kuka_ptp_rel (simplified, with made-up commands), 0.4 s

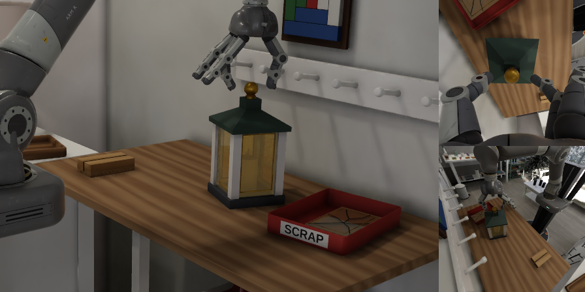R joints -14 35 -25 63 -18 102 162, 700 1 292, 0 -1 -100, -93 37 0, 79, tips 0 -52 176, 30 121 160, 0 50 178, -30 124 157. Torso joints 753. Camera -472 -1190 561, 65 72 -25, 75 -66 4

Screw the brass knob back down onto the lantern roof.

PTP_REL {A1 -2.26, A2 -9.45, A3 0.18, A4 7.55, A5 0.09, A6 -6.62, A7 -3.60}
GRIP(79.1)
SET_index({index_x 0.0, index_y 0.2, index_z -0.2})
